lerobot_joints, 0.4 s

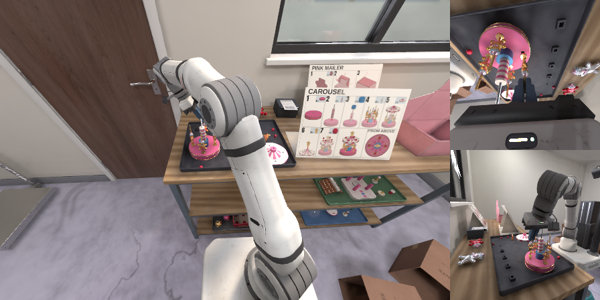R joints -33 32 69 -24 95 125, 576 224 145, 0 -47 -88, 100 -2 1, 4. Torso joints 334. Base. Camera 5 147 518, 71 -3 -71, -4 -100 0
{"j1.pos": -32.6, "j2.pos": 31.6, "j3.pos": 69.3, "j4.pos": -23.5, "j5.pos": 94.9, "j6.pos": 125.2, "grip.pos": 3, "t1.pos": 334.2, "forward.pos": 0.0, "left.pos": 0.0, "turn_left.pos": 0.0}

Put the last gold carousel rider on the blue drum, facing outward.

{"j1.pos": -32.7, "j2.pos": 31.6, "j3.pos": 69.5, "j4.pos": -23.4, "j5.pos": 94.7, "j6.pos": 125.4, "grip.pos": 0, "t1.pos": 334.2, "forward.pos": 0.1, "left.pos": 0.0, "turn_left.pos": 0.0}
